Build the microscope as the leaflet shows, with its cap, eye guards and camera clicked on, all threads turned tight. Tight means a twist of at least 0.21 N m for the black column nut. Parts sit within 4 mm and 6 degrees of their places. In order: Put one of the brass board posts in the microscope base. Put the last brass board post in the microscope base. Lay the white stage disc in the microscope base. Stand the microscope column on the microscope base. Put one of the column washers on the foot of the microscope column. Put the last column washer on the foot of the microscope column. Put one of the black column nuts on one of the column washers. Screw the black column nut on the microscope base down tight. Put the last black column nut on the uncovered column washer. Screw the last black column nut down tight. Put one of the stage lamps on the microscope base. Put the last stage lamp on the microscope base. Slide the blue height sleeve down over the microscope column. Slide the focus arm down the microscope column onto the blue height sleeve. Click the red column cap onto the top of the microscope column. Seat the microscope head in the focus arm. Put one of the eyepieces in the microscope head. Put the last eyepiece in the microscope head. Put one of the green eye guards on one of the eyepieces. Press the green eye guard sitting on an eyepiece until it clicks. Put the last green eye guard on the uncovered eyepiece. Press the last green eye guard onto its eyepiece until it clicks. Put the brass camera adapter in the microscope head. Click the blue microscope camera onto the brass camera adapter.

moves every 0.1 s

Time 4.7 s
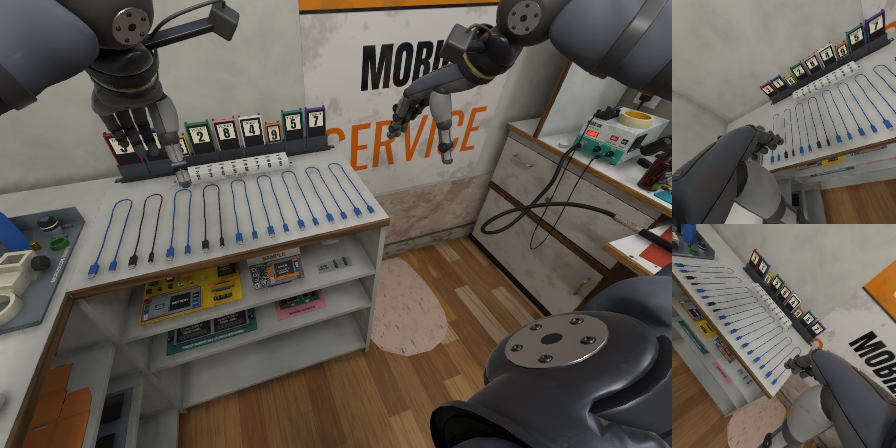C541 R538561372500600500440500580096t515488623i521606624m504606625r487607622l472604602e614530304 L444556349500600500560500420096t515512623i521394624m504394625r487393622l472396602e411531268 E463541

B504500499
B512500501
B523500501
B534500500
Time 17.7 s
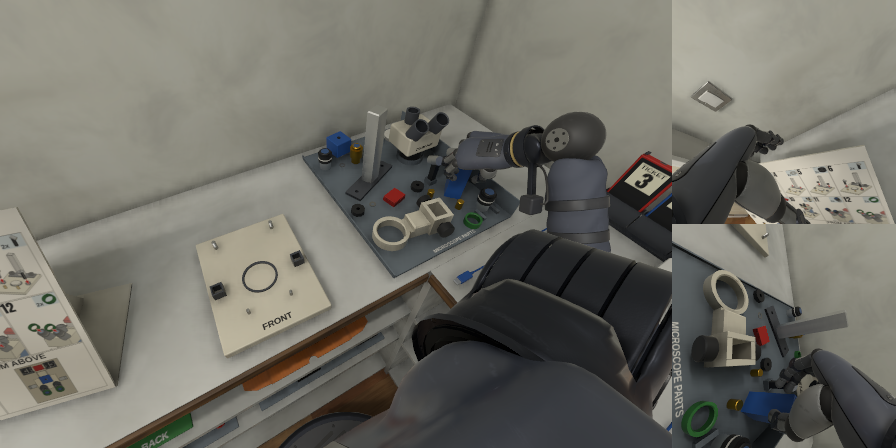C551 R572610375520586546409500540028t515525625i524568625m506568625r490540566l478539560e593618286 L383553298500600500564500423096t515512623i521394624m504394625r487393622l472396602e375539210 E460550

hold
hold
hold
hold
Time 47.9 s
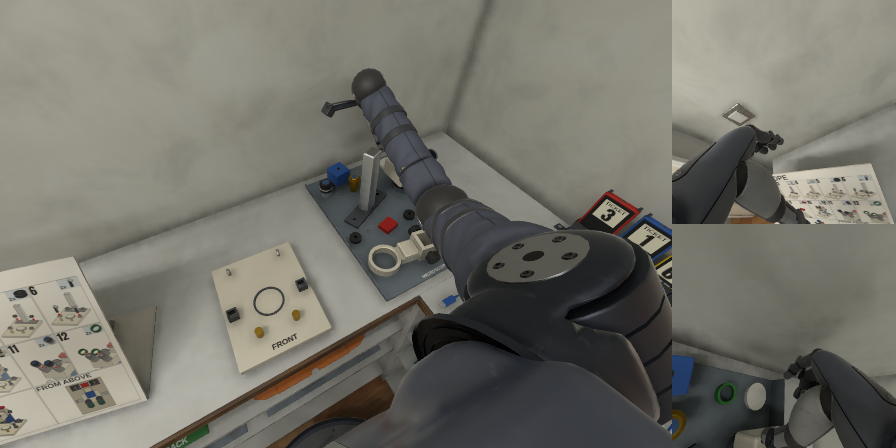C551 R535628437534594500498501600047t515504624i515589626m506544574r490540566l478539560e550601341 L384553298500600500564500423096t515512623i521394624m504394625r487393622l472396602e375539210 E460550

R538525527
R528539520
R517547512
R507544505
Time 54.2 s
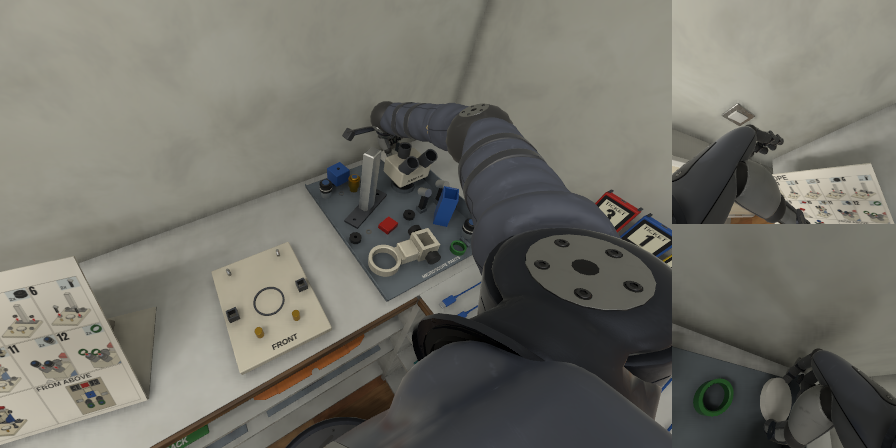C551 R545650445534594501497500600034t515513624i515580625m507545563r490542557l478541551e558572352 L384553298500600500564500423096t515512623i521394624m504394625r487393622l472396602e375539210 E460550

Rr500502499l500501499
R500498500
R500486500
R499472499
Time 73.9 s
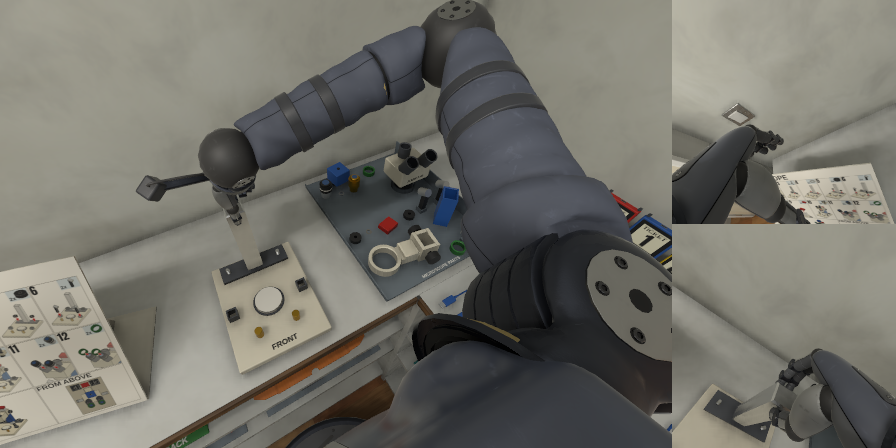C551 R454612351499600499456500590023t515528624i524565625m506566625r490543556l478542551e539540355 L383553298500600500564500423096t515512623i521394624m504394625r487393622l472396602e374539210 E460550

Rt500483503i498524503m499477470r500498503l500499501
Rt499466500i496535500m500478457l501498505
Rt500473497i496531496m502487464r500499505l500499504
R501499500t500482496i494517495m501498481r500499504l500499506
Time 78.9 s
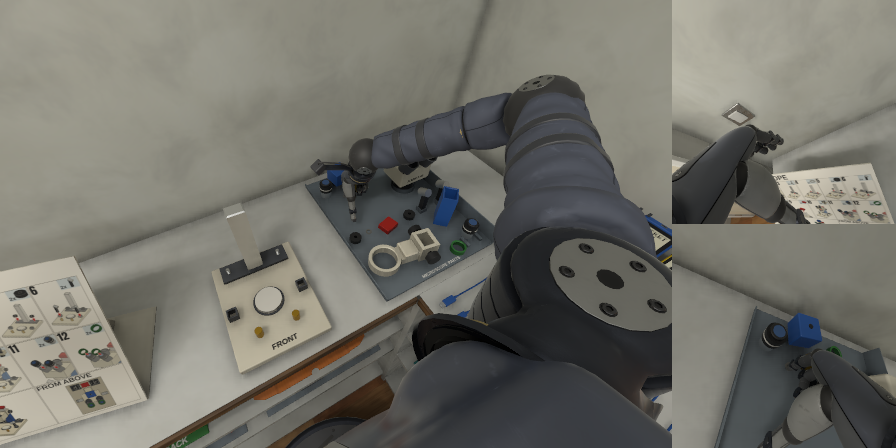C551 R513656396502598480487520597070t515489623i515605624m506544575r490541566l479539560e575560349 L383553298500600500564500423096t515512623i521394624m504394625r487393622l472396602e375539210 E460550

R512501488i500498501
R511501488
R510501490i500497501
R506501494
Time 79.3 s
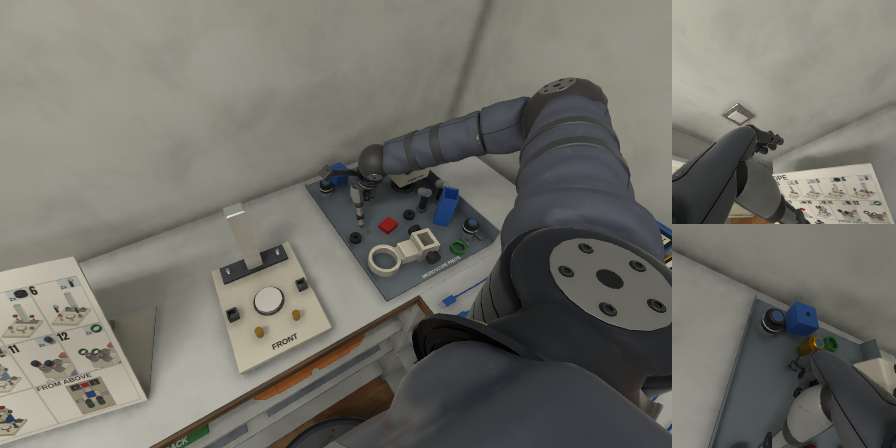C551 R518656391502598480487520597070t515489624i515605624m506544575r490541566l479539560e581559346 L384553298500600500564500423096t515512623i521394624m504394625r487393622l472396602e375539210 E460550

hold
hold
hold
Ri500499500
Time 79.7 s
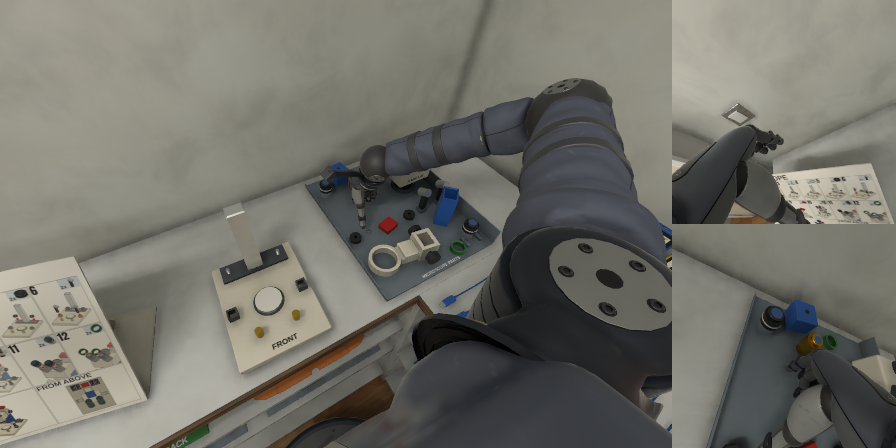C551 R518656391502598480487520597069t515489623i515603624m506544575r490541566l479539560e581559346 L384553298500600500564500423096t515512623i521394624m504394625r487393622l472396602e375539210 E460550

R501500500
R501495500
R500490500
R499488500i500501500
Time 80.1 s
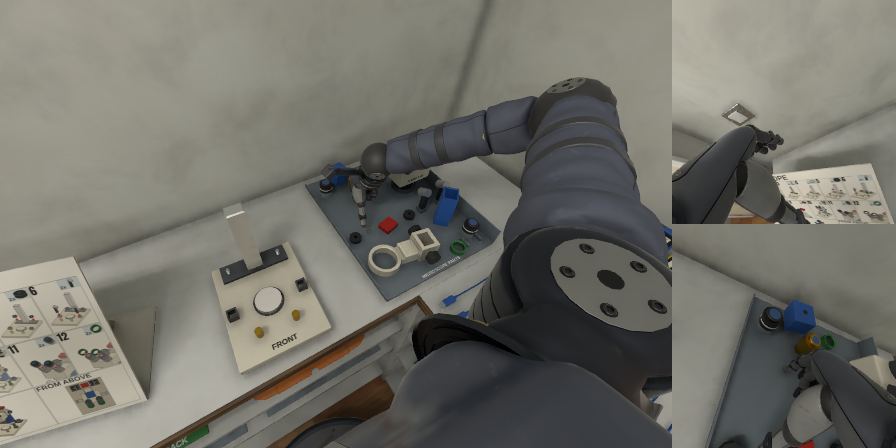C551 R518654390502598479487521597069t515489624i515603624m506544575r490541566l479539560e582559345 L384553298500600500564500423096t515512623i521394624m504394625r487393622l472396602e375539210 E460550

R500489500
hold
R499498500
hold
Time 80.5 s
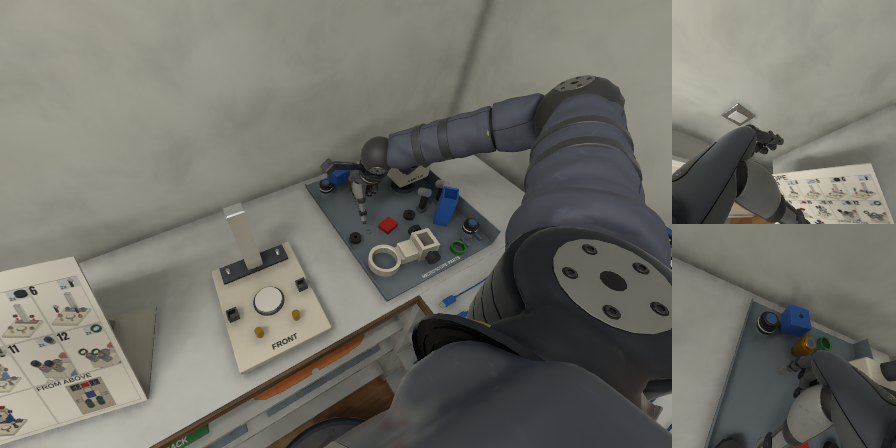C551 R518651391502598479487521597069t515489624i515604624m506544575r490541566l479539560e583558345 L383553298500600500564500423096t515512623i521394624m504394625r487393622l472396602e375539210 E460550

R500500500
hold
hold
Rt500499500i500501500
Ri500502500
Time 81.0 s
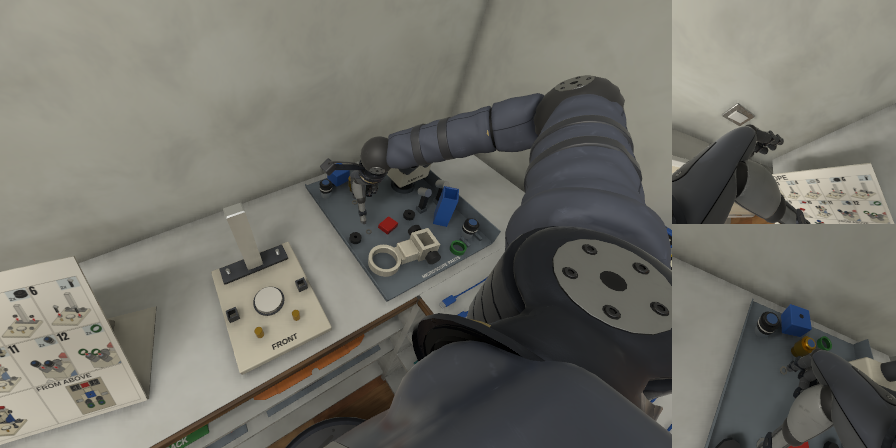C551 R518651391502598479487521597070t515489623i515604624m506544575r490541566l479539560e583558345 L384553298500600500564500423096t515512623i521394624m504394625r487393622l472396602e375539210 E460550

Rt500499500
hold
hold
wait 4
R501496498500498500500t500507501i500488502
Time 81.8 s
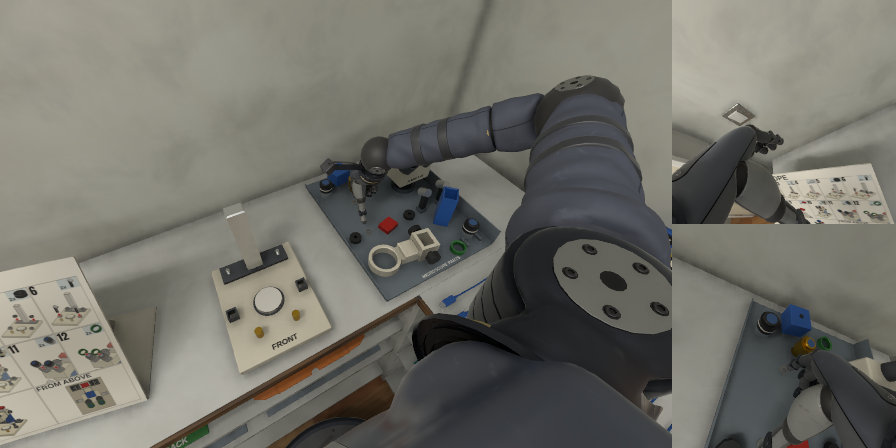C551 R518651390502598479487521597071t515488623i515605624m506544575r490541566l479539560e583558345 L384553298500600500564500423096t515512623i521394624m504394625r487393622l472396602e375539210 E460550

R501492496501495500500t500513501i500482497
R502489496502493500500t501514501i500484495
R502490495502491500500i500487485
R502491495502490501500i501488486
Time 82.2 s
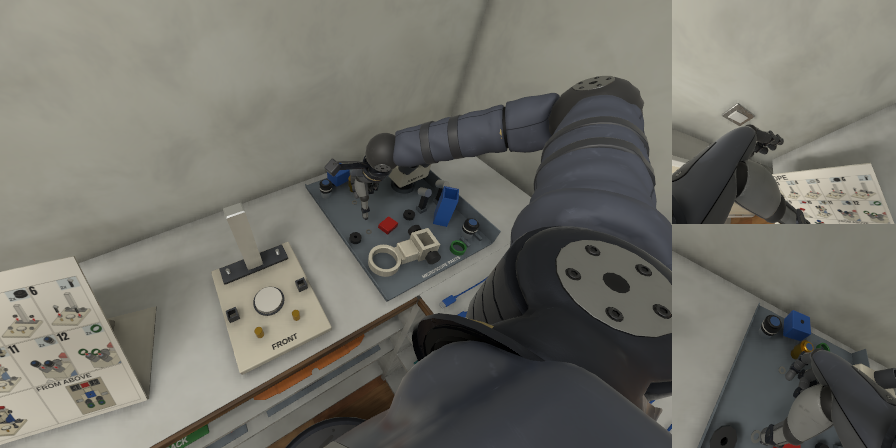C551 R519647389505598482476518595043t516504625i515581614m506544575r490541566l479539560e587557343 L383553298500600500564500423096t515512623i521394624m504394625r487393622l472396602e375539210 E460550

R502492495502490501500t499501497i501490490
R503493494502490501500t500505493i502490497
R502494493502490501500t501511485i501495500
R503496493503491501500t501510484i501495500
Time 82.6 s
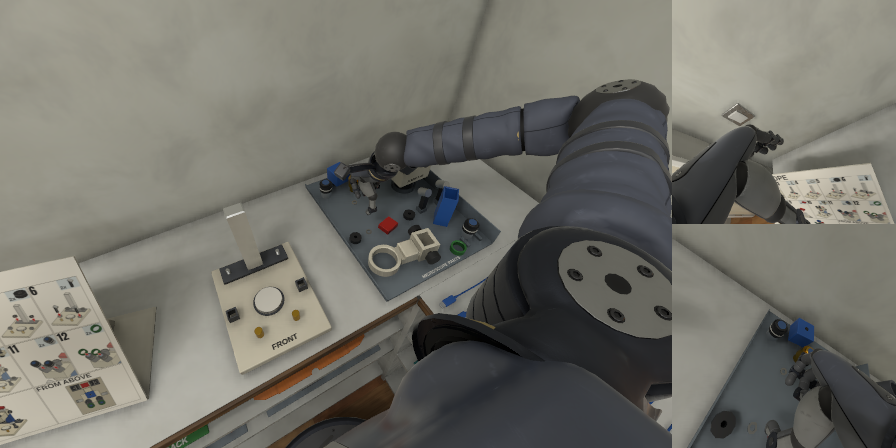C551 R520644386506599486462515591029t516513614i517570608m506544575r490541566l479539560e592557339 L383553298500600500564500423096t515512623i521394624m504394625r487393622l472396602e375539210 E460550

R503497493503491501500t500509489i500496500
R503497493502490501500t500509496
R503498493502490501500t501511499
R504499493502490501500t500502499i501496499m500500499l500500499
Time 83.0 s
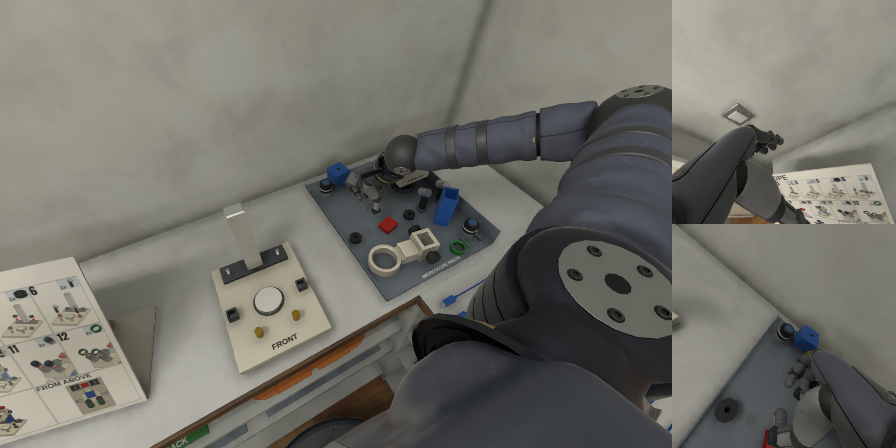C551 R521643384506599490451511586017t517523607i517567608m506544574r490541566l479539560e596557336 L384553298500600500564500423096t515512623i521394624m504394625r487393622l472396602e375539210 E460550

R504500492502490501500i500499500m501500500
R504500492501490502500t500501500m501500500
R504501493501491502500i500502500m500500501
R503503494502491502500t501504500i500501500m499500500
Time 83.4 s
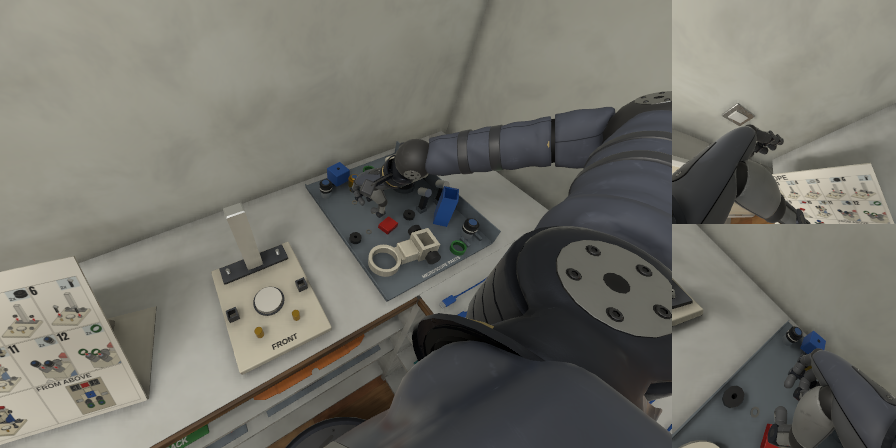C551 R523643381505600494437508577015t517526607i518566608m507543574r490541566l479539559e600557332 L384553298500600500564500423096t515512623i521394624m504394625r487393622l472396602e375539210 E460550

R503504494502490502500
R503505494502490502500
R502507495502490502500
R502509496501490501500
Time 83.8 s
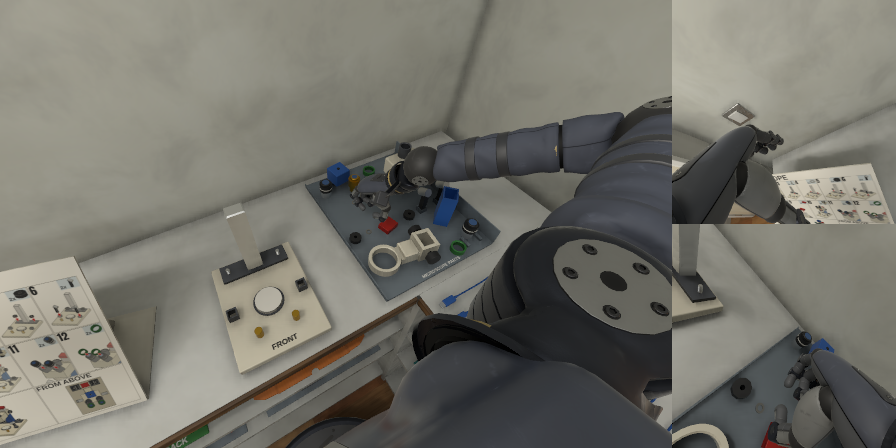C551 R524646378503600498426504567013t517527606i518567608m506543574r490541566l479539559e602557330 L384553298500600500564500423096t515512623i521394624m504394625r487393622l472396602e374539210 E460550

R502510498501491501500
R501510499502491502500
R500511499502491502500
R501511499501494502500
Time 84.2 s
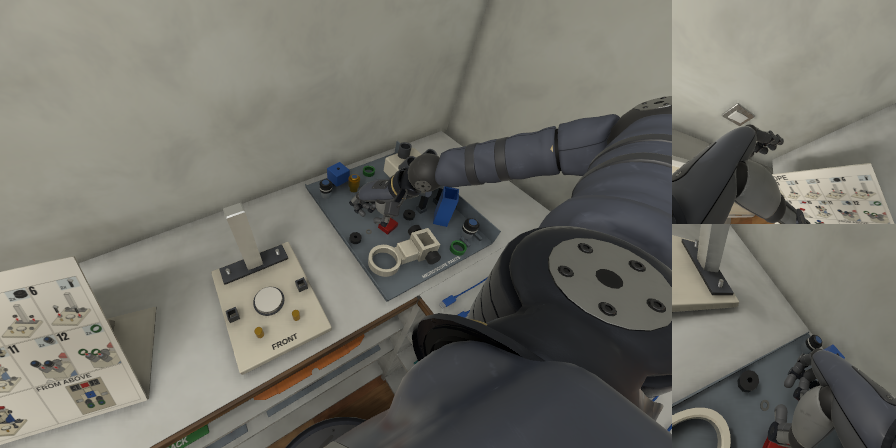C551 R524650378501600500418501557013t517527606i518567608m506543574r490541566l479539559e601558331 L384553298500600500564500423096t515512623i521394624m504394625r487393622l472396602e375539210 E460550

R501509498500497501500
R501505499
hold
hold
hold
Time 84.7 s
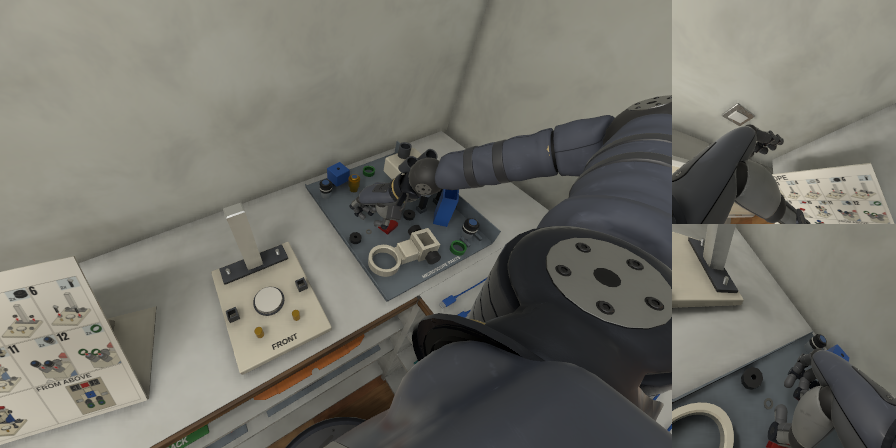C551 R524652378500600500417500556013t517527606i518567608m506543574r490541566l479539559e600558332 L384553298500600500564500423096t515512623i521394624m504394625r487393622l472396602e375539210 E460550

R500509499
R500517499
R500519500
R500517501
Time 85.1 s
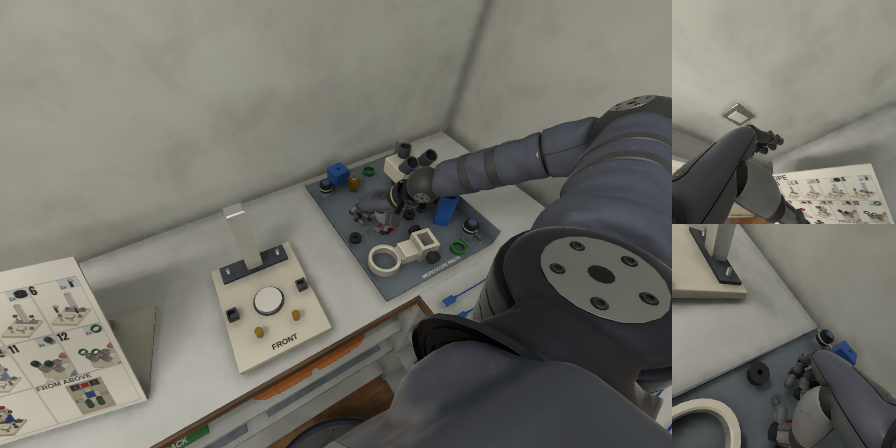C551 R524659378500600500417500556013t517527606i518567608m506543574r490541566l479539559e598559334 L384553298500600500564500423096t515512623i521394624m504394625r487393622l472396602e375539210 E460550

R500512500
R500507499
R501505499
R500505500
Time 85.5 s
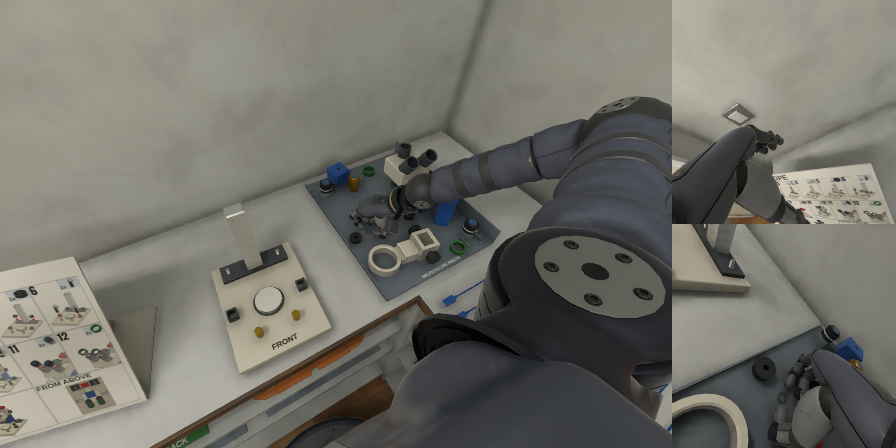C551 R525662378500600500417500556013t517527606i518567608m506543574r490541566l479539559e596560336 L384553298500600500564500423096t515512623i521394624m504394625r487393622l472396602e375539210 E460550

hold
R500501500
hold
Rt500504500i500495500
hold
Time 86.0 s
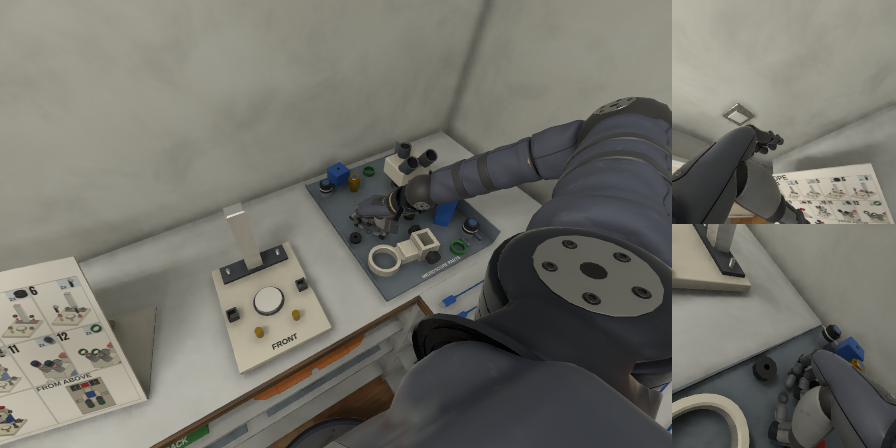C551 R524663378500600500417500556010t517529607i518564608m506543574r490541566l479539559e595560336 L384553298500600500564500423096t515512623i521394624m504394625r487393622l472396602e375539210 E460550

hold
Rt500503500i500495501
hold
Rt500502500i500495500
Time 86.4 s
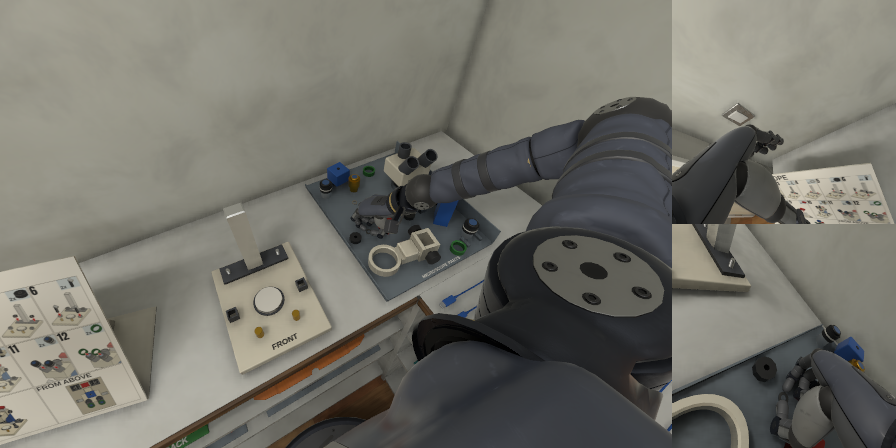C551 R524663378500600500417500556004t517532607i518559608m506543574r490541566l479539559e596560336 L384553298500600500564500423096t515512623i521394624m504394625r487393622l472396602e375539210 E460550

Rt500503500i501495500
Rt500500499i500498499
Rt501502498i501497498m500500498r500500498l500501498
Rm500500497r500500497l501500497
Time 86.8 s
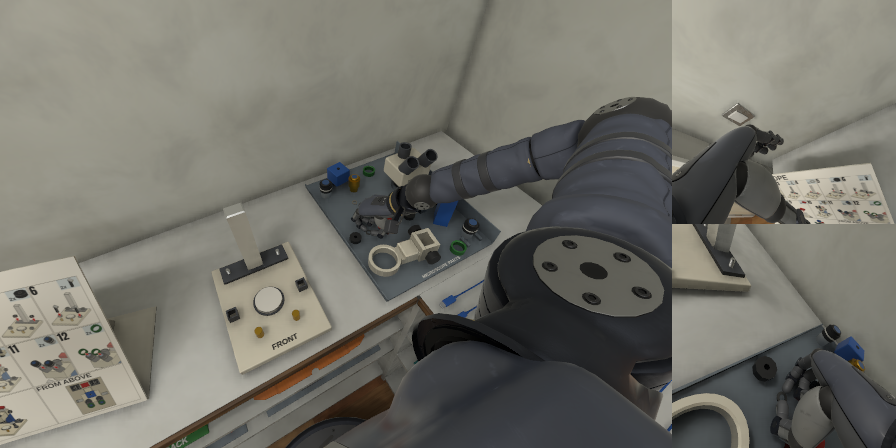C551 R524663378500600500417500556003t518532607i519558608m506543573r490541565l479539558e596560336 L384553298500600500564500423096t515512623i521394624m504394625r487393622l472396602e375539210 E460550

Rt501504498i501496499m500500497l501500497
Rt500504498m500500497r500500497l501500498
Rm500500497r500500497l500500498
Rm500500497l500500498
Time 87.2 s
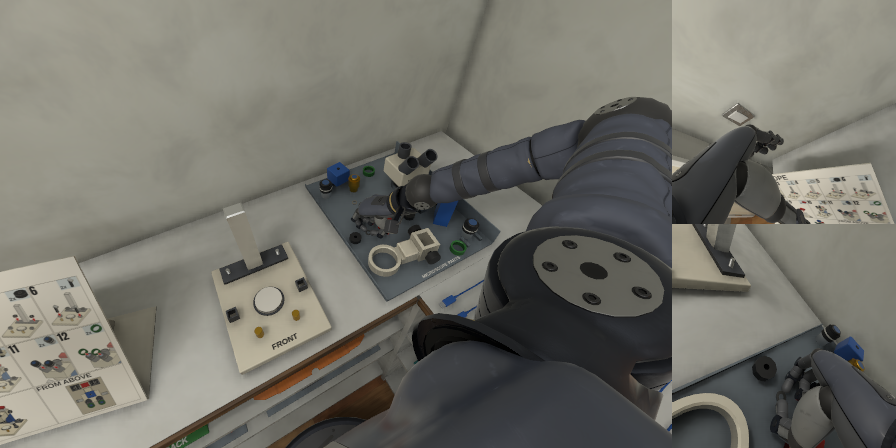C551 R524663378500600500417500556003t518533607i519558608m506543569r491540561l479539555e596560336 L384553298500600500564500423096t515512623i521394624m504394625r487393622l472396602e375539210 E460550

R500500500m500500497r499500497l500501498
R500497500
R500494500m500501498r500501498l500501499
R499492500
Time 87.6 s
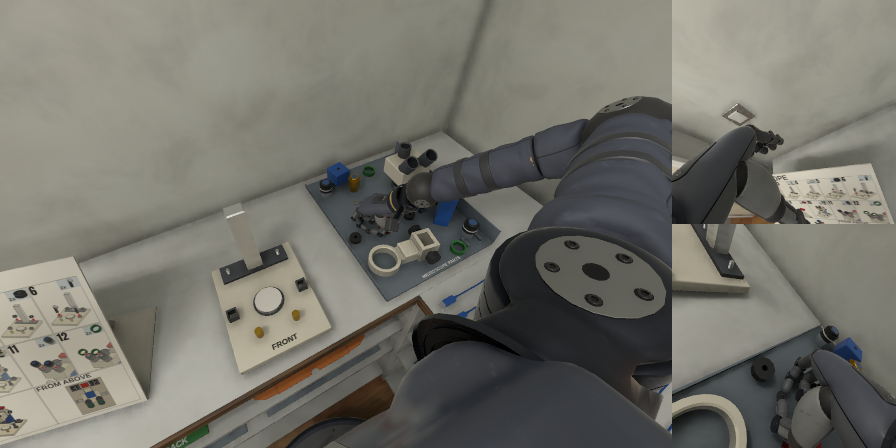C551 R525661378500600500417500556003t518533607i519558609m506544566r490541558l479540553e596560335 L384553298500600500564500423096t515512623i521394624m504394625r487393622l472396602e375539210 E460550

R500490500
R500488501i500495497m500500499r499501499l500501499
R500488500
R499488500
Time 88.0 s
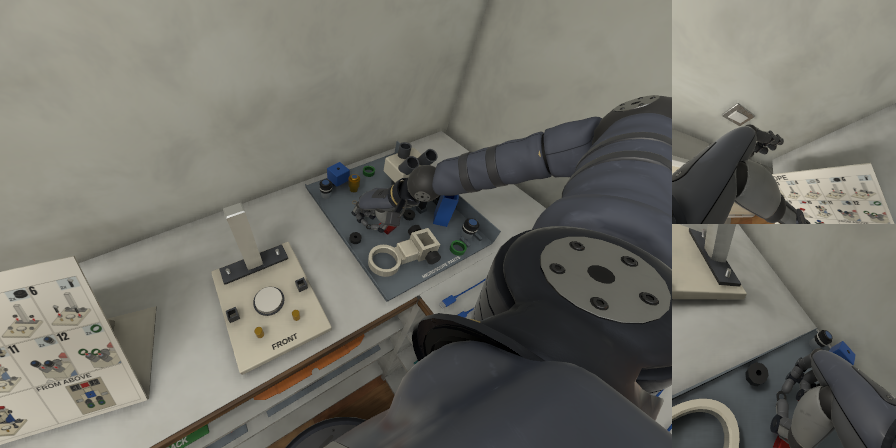C551 R524656378500600500417500556003t518533607i518558609m506544565r490542557l478541552e598559334 L384553298500600500564500423096t515512623i521394624m504394625r487393622l472396602e375539210 E460550

R500490499
Rt500502499i501496498
R500499500t500501499i501497498m500500502r500500501l501499501
Rr500500502l501499502
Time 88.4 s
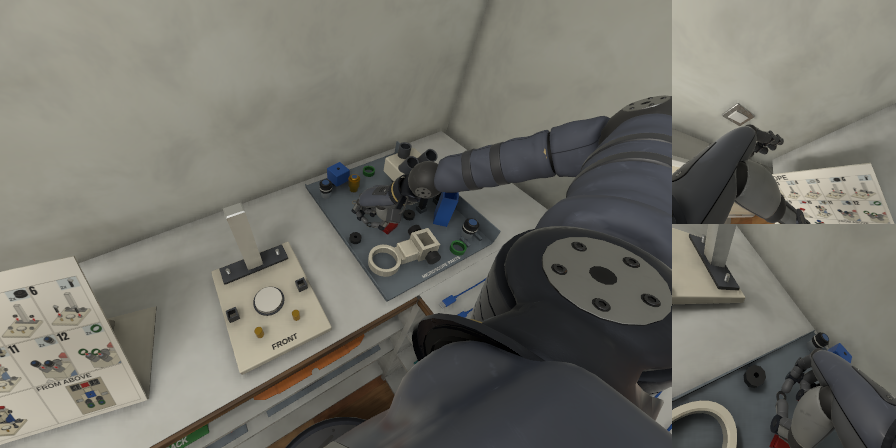C551 R524654378500600500417500556003t518533607i519558609m506544566r490542558l478541553e600558332 L384553298500600500564500423096t515512623i521394624m504394625r487393622l472396602e375539210 E460550

Rm500500502
Rr500500502
R500498500
R500486500
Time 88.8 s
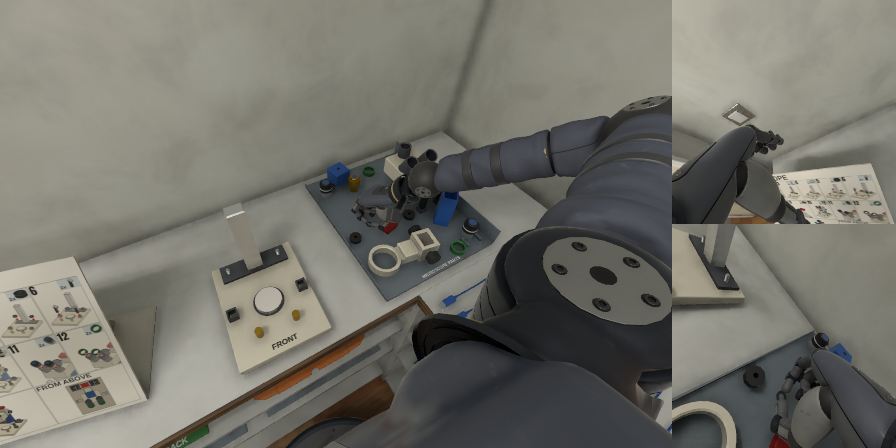C551 R524654378500600500417500556003t518533607i519558608m506544567r490542560l479540554e600558332 L384553298500600500564500423096t515512623i521394624m504394625r487393622l472396602e375539210 E460550

R500472500
R500458500
R500449500
R500445499
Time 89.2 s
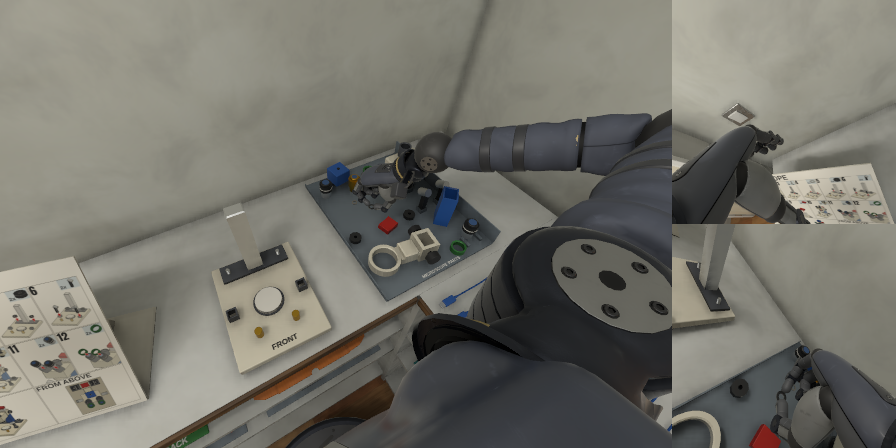C551 R525635378500600500417500556003t518533607i519558608m506544567r490542560l479540554e606556326 L383553298500600500564500423096t515512623i521394624m504394625r487393622l472396602e374539210 E460550

R500444499
R499444500i500496498m500500501
R499445500500500500500t499502499r500500499
R500445500501500499500t500503498m500500499
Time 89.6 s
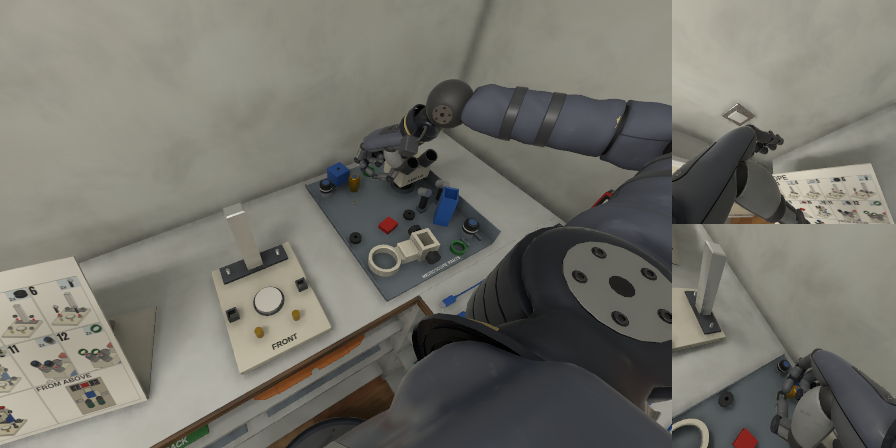C551 R525611378500600501417500556003t518533607i518558608m506544568r490542560l479540554e610556320 L384553298500600500564500423096t515512623i521394624m504394625r487393622l472396602e375539210 E460550

R500446500502500499500i501495498r500500498l500501499
R498448499502500499500m500500498
R495453497502500498500r500501498l500501499
R489470491502500498500i501495497l500500499
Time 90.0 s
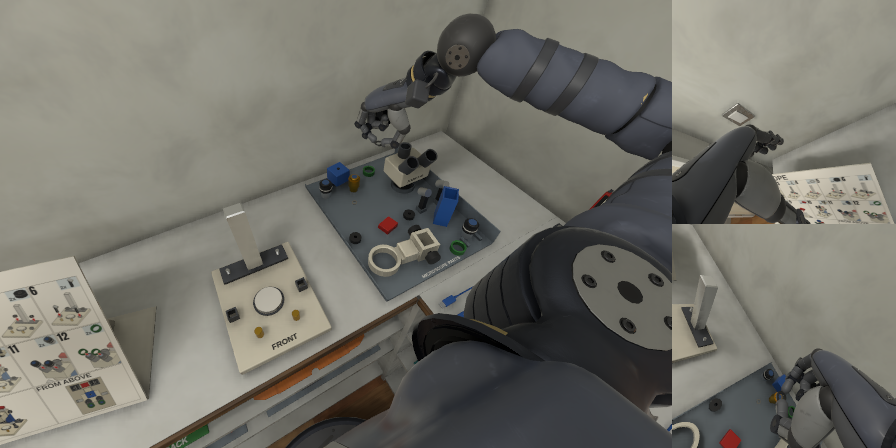C551 R523590377502600504417500556003t518533607i518558609m506544565r490542558l478541553e610555320 L383553298500600500564500423096t515512623i521394624m504394625r487393622l472396602e374539210 E460550

R482489485
R473508477502500498500
R467521472503500497500
R464528469503500498500
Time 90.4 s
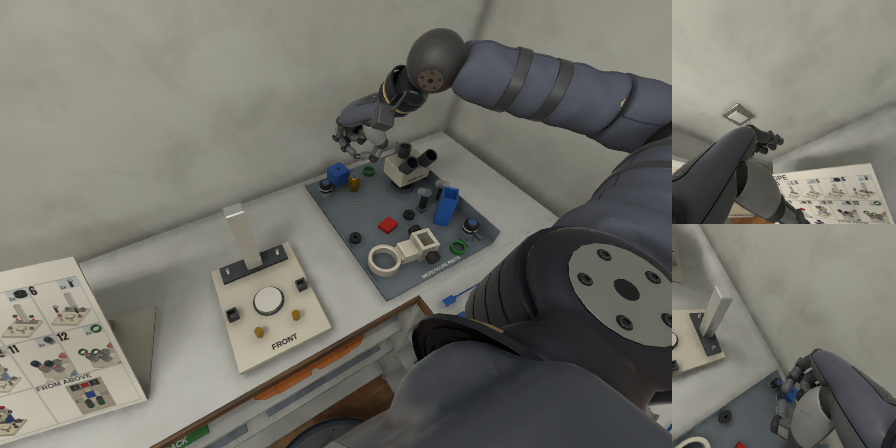C551 R512595367506600508417500556003t518533607i518558608m506544565r490542558l478541552e606554325 L383553298500600500564500423096t515512623i521394624m504394625r487393622l472396602e374539210 E460550

R463530468503500498500
R463530468504500498500
R464529468504500498500e467498530 Le500500499
R464529468504499498500
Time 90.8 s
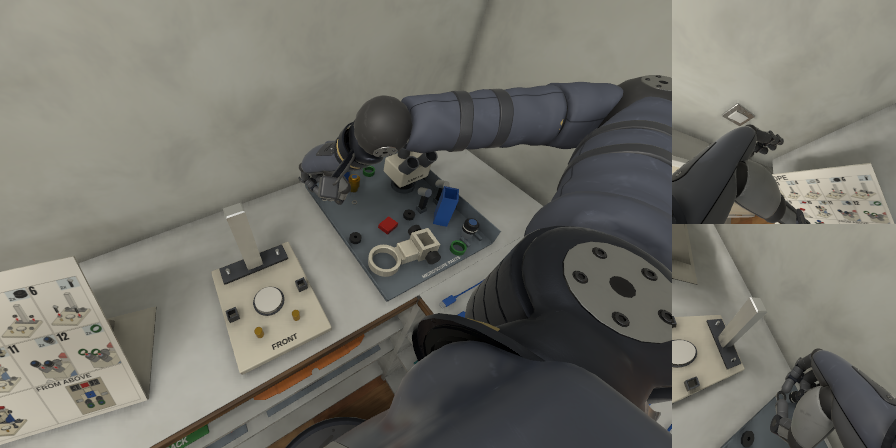C551 R496607354509599513417500556003t518533607i518558608m506544565r490542558l478541552e595554337 L384553298500600500564500423096t515512623i521394624m504394625r487393622l472396602e374539210 E460550

R464528469504500498500
R464530468503500498500
R464529469503500498500
R464529469503500498500
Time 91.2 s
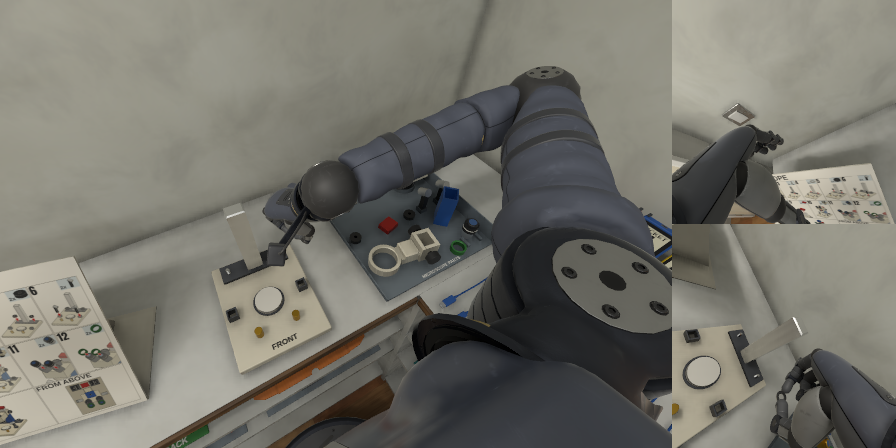C551 R481620341512598518417500556003t518533607i518558608m506544565r490542558l478541552e572557350 L384553298500600500564500423096t515512623i521394624m504394625r487393622l472396602e375539210 E460550

R464529469503500498500e432519517
R464529468503500498500e430520510
R464529468503500498500
R464529469
